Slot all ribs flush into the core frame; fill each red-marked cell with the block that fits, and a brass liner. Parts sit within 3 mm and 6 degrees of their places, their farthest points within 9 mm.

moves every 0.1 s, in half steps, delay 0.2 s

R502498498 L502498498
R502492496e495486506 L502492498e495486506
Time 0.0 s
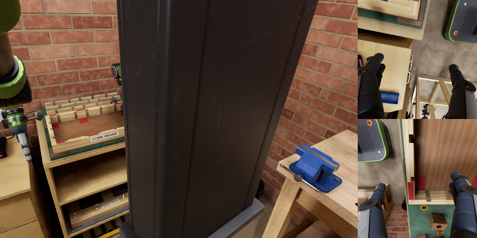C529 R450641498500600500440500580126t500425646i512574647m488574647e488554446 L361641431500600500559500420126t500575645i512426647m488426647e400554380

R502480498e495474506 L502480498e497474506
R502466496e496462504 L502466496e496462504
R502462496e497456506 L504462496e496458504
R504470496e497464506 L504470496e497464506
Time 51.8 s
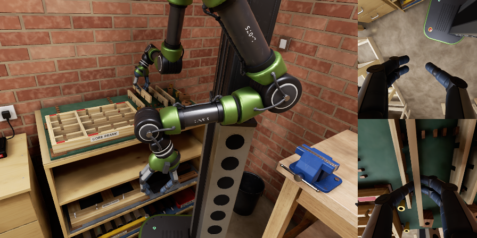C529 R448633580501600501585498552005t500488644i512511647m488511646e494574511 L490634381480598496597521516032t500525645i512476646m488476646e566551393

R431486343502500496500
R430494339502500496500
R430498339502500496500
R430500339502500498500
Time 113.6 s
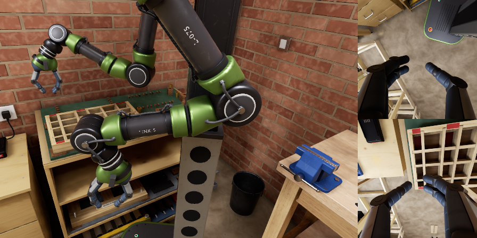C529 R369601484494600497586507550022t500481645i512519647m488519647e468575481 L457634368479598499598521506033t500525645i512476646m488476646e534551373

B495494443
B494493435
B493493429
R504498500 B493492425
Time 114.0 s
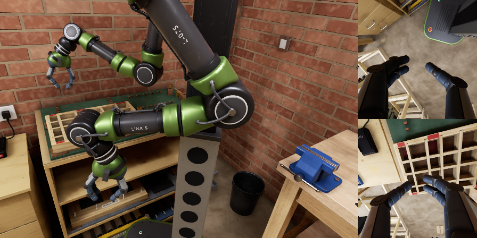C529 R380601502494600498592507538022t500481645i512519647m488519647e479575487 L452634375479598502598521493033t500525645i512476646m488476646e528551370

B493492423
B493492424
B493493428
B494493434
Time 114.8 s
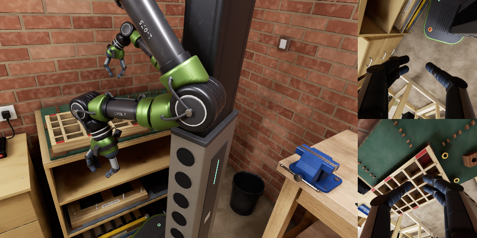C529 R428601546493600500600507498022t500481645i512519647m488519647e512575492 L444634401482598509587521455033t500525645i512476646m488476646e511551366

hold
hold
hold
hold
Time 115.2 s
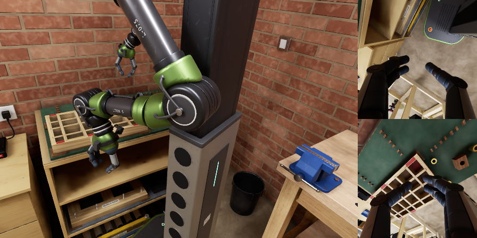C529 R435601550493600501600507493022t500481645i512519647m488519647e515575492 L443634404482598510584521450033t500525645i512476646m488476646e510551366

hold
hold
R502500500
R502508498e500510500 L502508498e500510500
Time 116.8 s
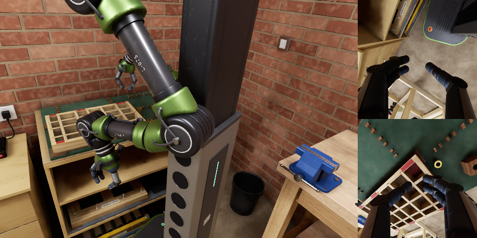C529 R435623549493600501600507493022t500481645i512519647m488519647e516596491 L443657404482598510584521450033t500525645i512476646m488476646e509572366

R502552498e500556500 L500554500e500556500
R502548498e498556502 L500548500e502554500
R502536498e496550502 L502536498e504548498
L502520498
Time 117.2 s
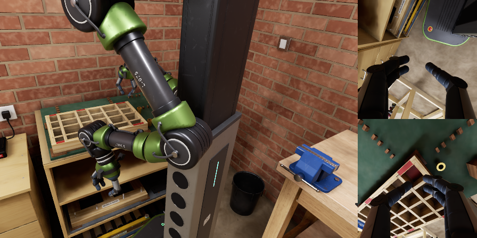C529 R435631549493600501600507493022t500481645i512519647m488519647e516605491 L443665404482598510584521450033t500525645i512476646m488476646e509581366

hold
hold
hold
R517490511500502500500t500494501i500505500m500505500 L500502500
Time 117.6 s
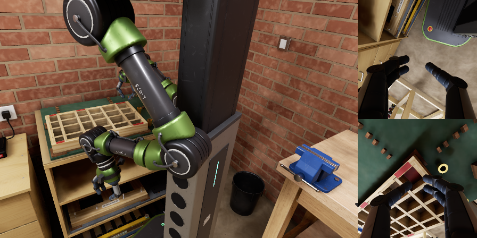C529 R435634549493600501600507493022t500481645i512519647m488519647e515609492 L443668404482598510584521450033t500525645i512476646m488476646e510585366

R536480523500504500500t500486501i500513500m500513500
R568476542500514500500t500478501i500521500m500521500
R593480560500524498500t500474500i500526500m500526500
R614488573500538498500
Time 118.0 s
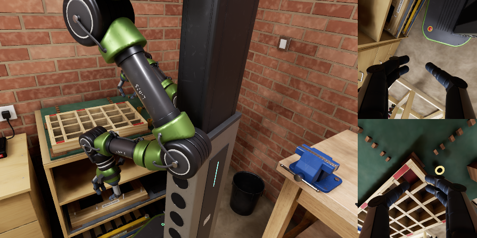C529 R440632553493600501599507491045t500468646i512530647m488530647e516609492 L443668404482598510584521450033t500525645i512476646m488476646e510585366

R627492582500546496500i500512499
R631498583500552496500
R634498585500554496500
R634500585500554496500
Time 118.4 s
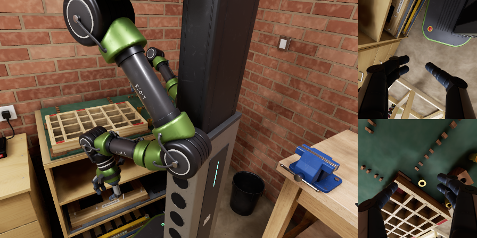C529 R459630565495600502595506469082t500450646i512549647m488549647e520609491 L443668404482598510584521450033t500525645i512476646m488476646e510585366

R634500587500554496500
R634500587498554496500
R634500587498554496500
R634500587498556494500
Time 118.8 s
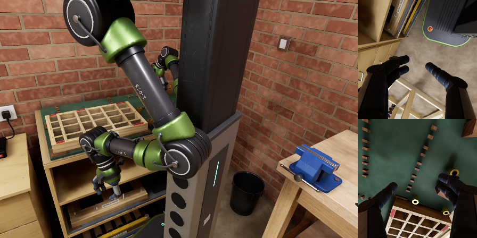C529 R480631579496600502581504442083t500450646i512550647m488549647e521609492 L443668404482598510584521450033t500525645i512476646m488476646e510585366

R634500587498556494500
R634504585498556496500
R629512584500552496500
R617532575500544498500
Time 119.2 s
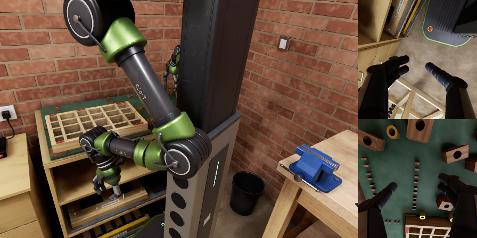C529 R504631595499600500557501418083t500450646i512550647m488549647e522608500 L443668404482598510584521450033t500525645i512476646m488476646e510585366

R600554564500534496500
R566566543500522498500
R536566523
R513546507
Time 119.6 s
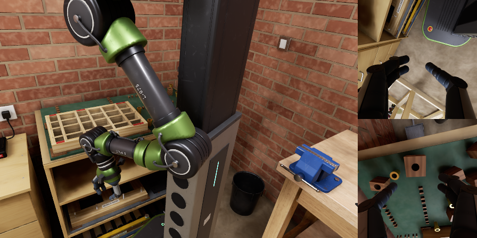C529 R519638604499600499541500409083t500450646i512550647m488549647e524607506 L443668404482598510584521450033t500525645i512476646m488476646e510585366

hold
hold
hold
hold
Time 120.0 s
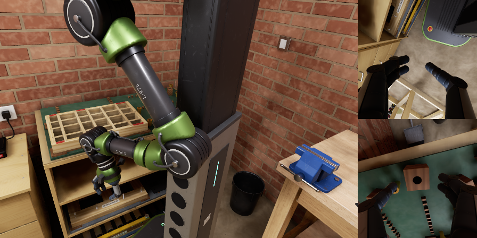C529 R520644605500600500540500408083t500450646i512550647m488549647e525607505 L443668404482598510584521450033t500525645i512476646m488476646e510585366

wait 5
R500506498t500504500i500495500m500496500
R500516498
R500524498t500504500i500495500m500496500
R500526498t500505500i500495500m500496500
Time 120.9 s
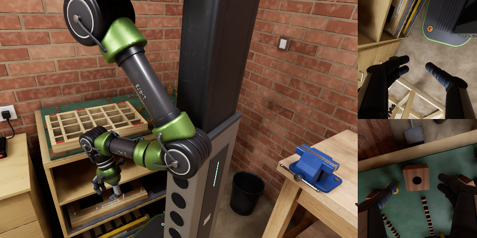C529 R520645605500600500540500408078t500452646i512547647m488547647e525607505 L443668404482598510584521450033t500525645i512476646m488476646e510585366

R500522498i500495500m500496500
R500516498t500505500i500495500m500495500
R500510498t500505500i500495500m500495500
Rt500505500i500495500m500495500
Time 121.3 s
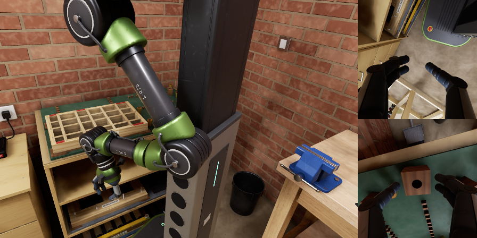C529 R520649605500600500540500408067t500458646i512541647m488542647e524607504 L443668404482598510584521450033t500525645i512476646m488476646e510585366

Rt500505500i500495500m500495500
Rt500505500i500495500m500495500
Rt500505500i500495500m500495500
Rt500501500i500495500m500495500
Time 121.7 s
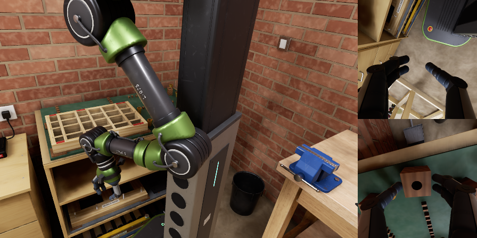C529 R520650605500600500540500408056t500463646i512535647m488536647e524607504 L443668404482598510584521450033t500525645i512476646m488476646e510585366

Rt500499500i500499500m500495500
Rt500504499i500498499m500497499
Rt500512498i500494499m500494499
R500496498t500519496i500489498m500490498
R500484498t500518496i500487498m500488498
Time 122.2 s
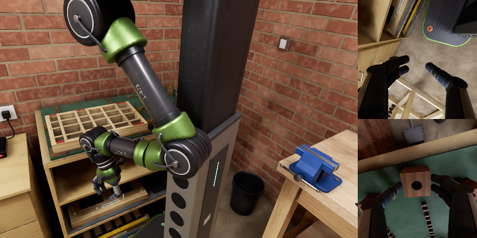C529 R520650605500600500540500408053t500464645i512534646m488534647e524607504 L443668404482598510584521450033t500525645i512476646m488476646e510585366

R498466498500498500500t500517496i500486497m500486497
R492434495500494500500
R479410486500488500500
R449400466500470500500
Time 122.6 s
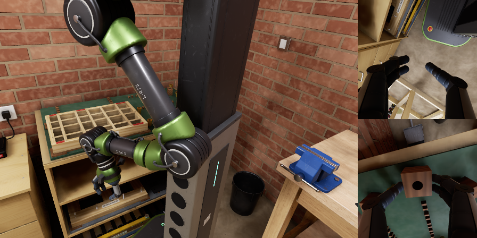C529 R520645605500600500541500409051t500466645i512534646m488534647e524607505 L443668404482598510584521450033t500525645i512476646m488476646e510585366

R417410445500452500500
R389436425500436500500
R372462414500426500500
R364482409498422500500
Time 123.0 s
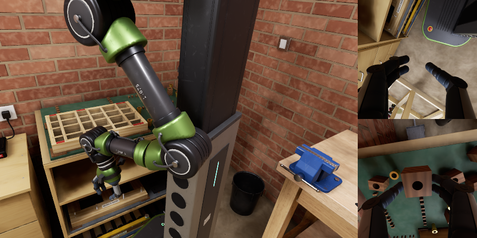C529 R509631598500600500559500419051t500466645i512534646m488534647e523607504 L443668404482598510584521450033t500525645i512476646m488476646e510585366

R360492407498418500500
R360498407498418500500
R360500407498418500500
R360500405498418500500
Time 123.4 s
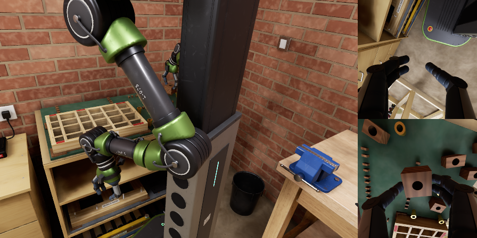C529 R487629584501600500588499452051t500466645i512534646m488534647e520608499 L443668404482598510584521450033t500525645i512476646m488476646e510585366

R360500405498418500500
R360500405498418500500
R360500407498418500500
R360500407498418502500
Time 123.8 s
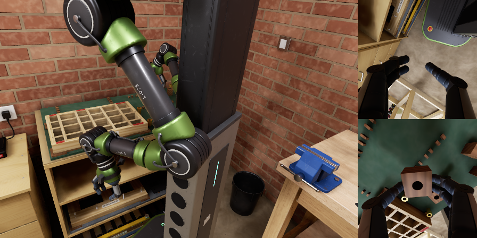C529 R468629571502600500599498490051t500466645i512534646m488534647e517608498 L443668404482598510584521450033t500525645i512476646m488476646e510585366

R360502407498420502500
R364506409500430502500
R375512416500446502500
R404526434500466502500
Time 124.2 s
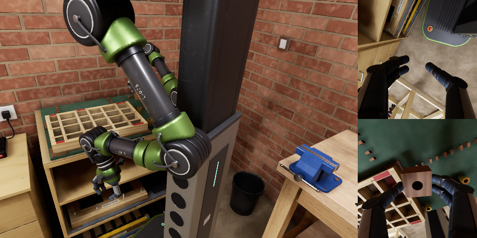C529 R446629557502600501594498534051t500466645i512534646m488534647e509607501 L443668404482598510584521450033t500525645i512476646m488476646e510585366

R436536455498482502500
R468530477498492500500
R485518489
hold
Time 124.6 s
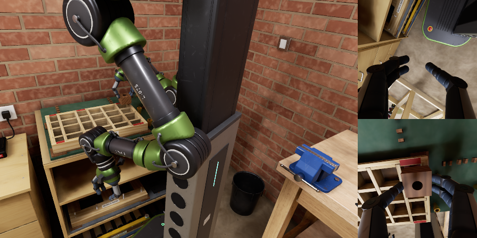C529 R431633547502600501586498551051t500466645i512534646m488534647e505606501 L443668404482598510584521450033t500525645i512476646m488476646e510585366

hold
hold
hold
hold
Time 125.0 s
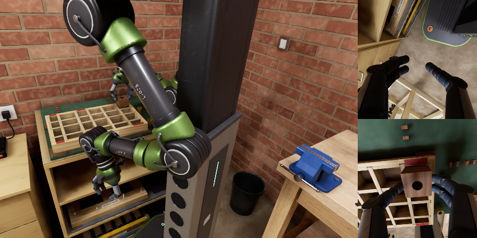C529 R429635546502600501585498552051t500466645i512534646m488534647e505606501 L443668404482598510584521450033t500525645i512476646m488476646e510585366

R502500500500500502500
R502504500498502502500
R502508500
R502510500
R502512498500500500500
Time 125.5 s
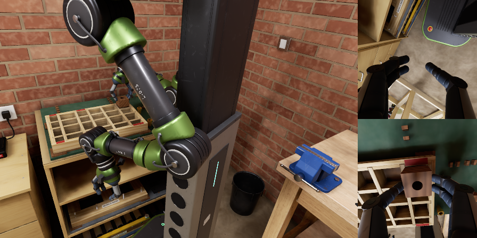C529 R429636546501600500586499552051t500466645i512534646m488534647e505606501 L443668404482598510584521450033t500525645i512476646m488476646e510585366

R502512498
R502512498
R502512498
R502512500
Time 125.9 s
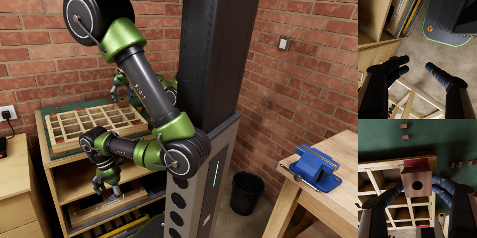C529 R430638546501600500586499552051t500466645i512534646m488534647e506606500 L443668404482598510584521450033t500525645i512476646m488476646e510585366

R502512500
R502512500
R502512498
R500512498
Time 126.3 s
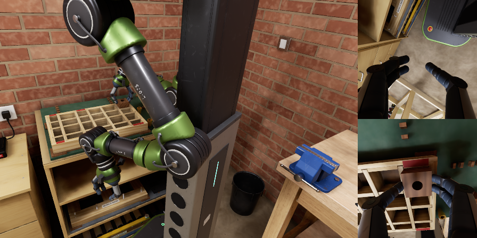C529 R430640547501600500586499552051t500466645i512534646m488534647e506607500 L443668404482598510584521450033t500525645i512476646m488476646e510585366

R500512498
R500512498
R502512498
R502512498
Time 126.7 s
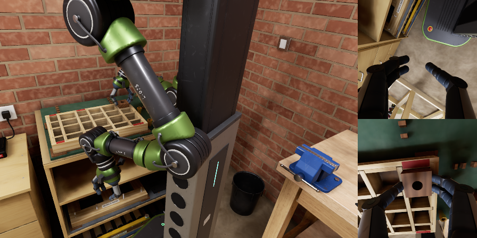C529 R430642546501600500586499552051t500466645i512534646m488534647e506607499 L443668404482598510584521450033t500525645i512476646m488476646e510585366

R502510500
hold
hold
hold
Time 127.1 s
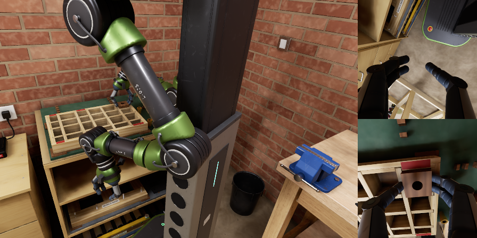C529 R430644546501600500586499552051t500466645i512534646m488534647e507607499 L443668404482598510584521450033t500525645i512476646m488476646e510585366

hold
Rt500508499i500493499m500493499
R502500500t500499500i500499500m500499500
R502490500t500498500i500502500m500502500
R510478501t500498500i500503500m500503500
R537464505500504500500t500497500i500504500m500504500
R571458512502508500500t500496500i500505500m500505500
R612466519502518502500t500496500
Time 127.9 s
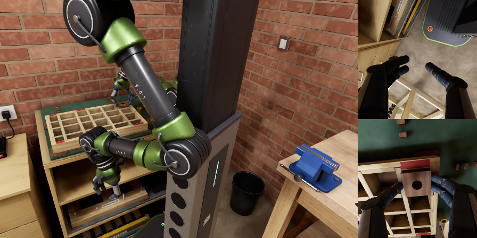C529 R431641547501600500586499551057t500463645i512537646m488537647e507607499 L443668404482598510584521450033t500525645i512476646m488476646e510585366

R641478524502528502500
R659488527502538502500
R665494528502542500500
R667498528502544500500
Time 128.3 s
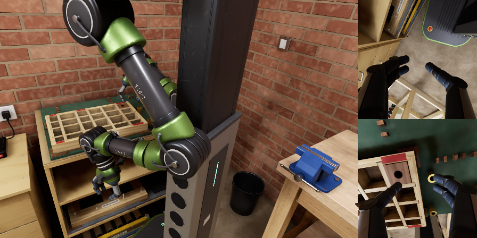C529 R451637551499600501592500540064t500459645i512540646m488540647e517609492 L443668404482598510584521450033t500525645i512476646m488476646e510585366

R665500528504544500500
R665500528504544500500
R665500528504544498500
R665500528504544498500
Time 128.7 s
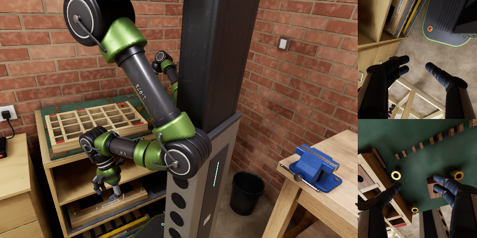C529 R474637555499600502598501519064t500459645i512540646m488540647e525610481 L443668404482598510584521450033t500525645i512476646m488476646e510585366

R665500530504544498500
R667500530504544498500
R667500530504544498500
R667502530504542498500
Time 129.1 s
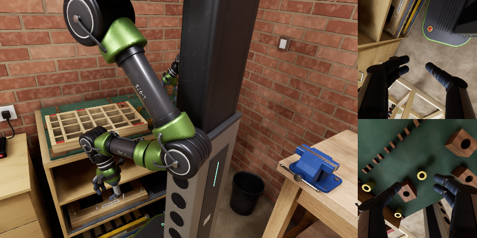C529 R504637560499600504600501492064t500459645i512540646m488540647e524609475 L443668404482598510584521450033t500525645i512476646m488476646e510585366

R665502530504542496500
R659508529504536496500
R647516526502528496500
R612530519502518498500
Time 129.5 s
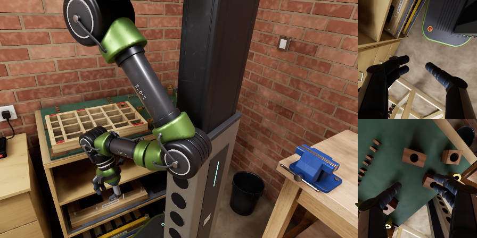C529 R527637565501600506596501472064t500459645i512540646m488540647e522609479 L443668404482598510584521450033t500525645i512476646m488476646e510585366

R573540514
R537534507
hold
hold
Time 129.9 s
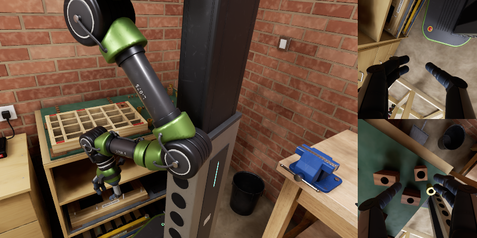C529 R545642568502600507593501462064t500459645i512540646m488540647e523610483 L443668404482598510584521450033t500525645i512476646m488476646e510585366

R500502500
hold
hold
hold
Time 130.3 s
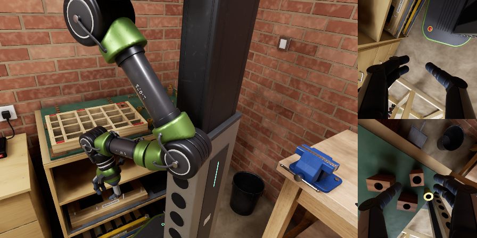C529 R545643568502600507593500462064t500459645i512540646m488540647e523610483 L443668404482598510584521450033t500525645i512476646m488476646e510585366

R500510498t500504500i500496500m500496500
R500520498t500505500i500495500m500495500
R500528498t500505500m500495500
R500528500t500505500i500495500m500495500
R500524500t500505500i500495500m500495500
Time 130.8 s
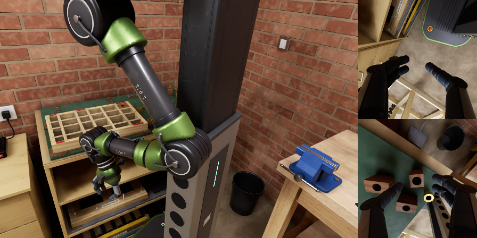C529 R546646568502600507593500462056t500463645i512536646m488536647e523610482 L443668404482598510584521450033t500525645i512476646m488476646e510585366

R500518500t500505500i500495500m500495500
R498512500t500505500i500495500m500495500
Rt500505500i500495500m500495500
Rt500505500i500495500m500495500
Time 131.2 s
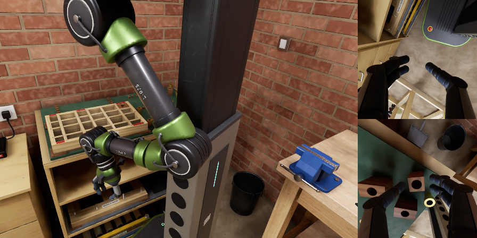C529 R546650568502600507593500462044t500469645i512530646m488530647e523610482 L443668404482598510584521450033t500525645i512476646m488476646e510585366

Rt500505500i500495500m500495500
Rt500504500i500495500m500495500
Rt500504500i500495500m500495500
Rt500504500i500495500m500495500
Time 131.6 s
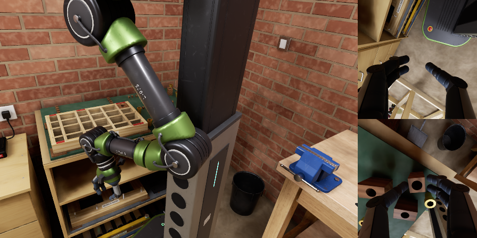C529 R545650568502600507593500462033t500475645i512525646m488525647e523610482 L443668404482598510584521450033t500525645i512476646m488476646e510585366

Rt500504500i500495500m500495500
Rt500502499i500498499m500498499
Rt500509497i500494498m500493498
Rt500515494i500490496m500489496
R500498498t500516494i500489496m500488496
R500486498i500488497m500487496
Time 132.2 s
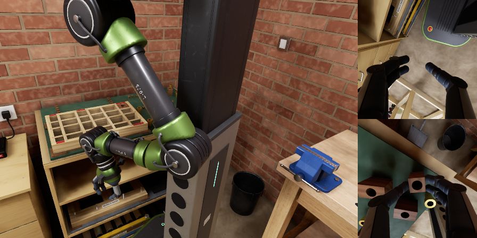C529 R545650568502600507593500462028t500477645i512522646m488522647e523610482 L443668404482598510584521450033t500525645i512476646m488476646e510585366

R498468498
R492436497500498500500
R479412490i500488496
R448402474500494498500
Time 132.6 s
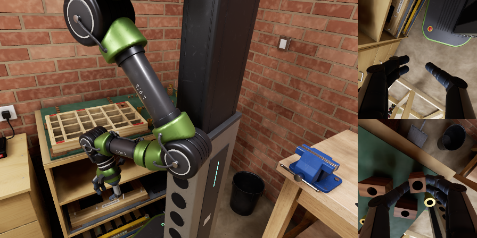C529 R545647568502600507593500462027t500478644i512522646m488522647e523610482 L443668404482598510584521450033t500525645i512476646m488476646e510585366

R414410455500490498500
R385436439498486500500
R366464429498482500500
R357484426498478500500
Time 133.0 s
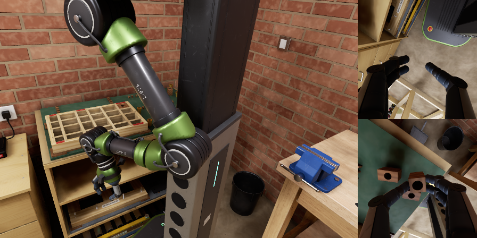C529 R537633564503600507594499466027t500478644i512522646m488522647e522609478 L443668404482598510584521450033t500525645i512476646m488476646e510585366

R353494424500476500500
R353498424500476502500
R353500424500476502500
R353502422500476502500
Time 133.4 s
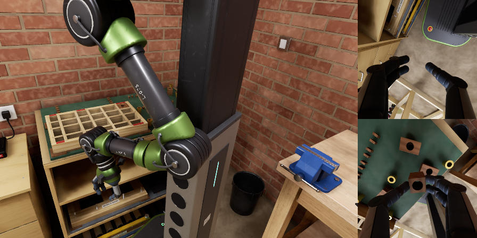C529 R511629551503600507598498478027t500478644i512522646m488522647e523608464 L443668404482598510584521450033t500525645i512476646m488476646e510585366

R353502422500474502500
R355502420500474502500
R355500420500474502500
R355500418498474502500
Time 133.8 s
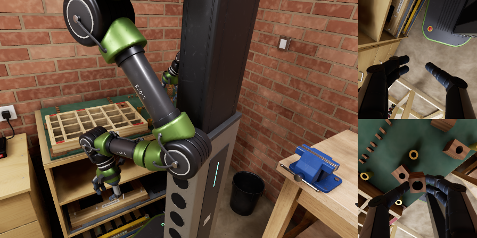C529 R488629538502600507600498492027t500478644i512522646m488522647e534606459 L443668404482598510584521450033t500525645i512476646m488476646e510585366

R354500416498476502500 L500500500
R356502414498476502500
R358502412500476502500
R360502409500474502500
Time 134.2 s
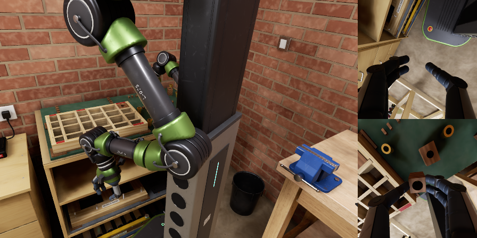C529 R465629525502600507600498506027t500478644i512522646m488522647e540607469 L443668404482598510584521450033t500525645i512476646m488476646e510585366

R362502405500474500500
R361500403498474500500
R363500401498476500500
R365500397498476502500
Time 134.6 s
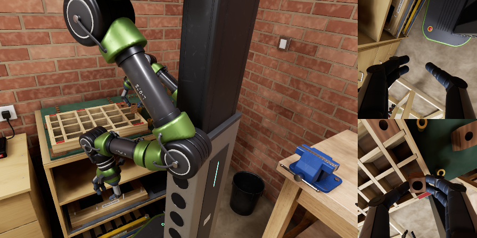C529 R446629513501600508598498518027t500478644i512522646m488522647e532609480 L443668404482598510584521450033t500525645i512476646m488476646e510585366

R369500395498476502500
R371500392500474502500
R373500392500474500500
R374500390500474500500
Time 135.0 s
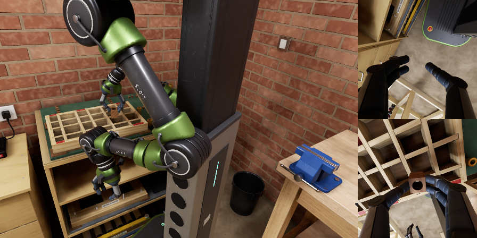C529 R422629494500600508594498533027t500478644i512522646m488522647e516609485 L443668404482598510584521450033t500525645i512476646m488476646e510585366

R374500390498476500500t500514496i500487496
R374500388498478502500
R376500390498480502500
R383504393500484502500
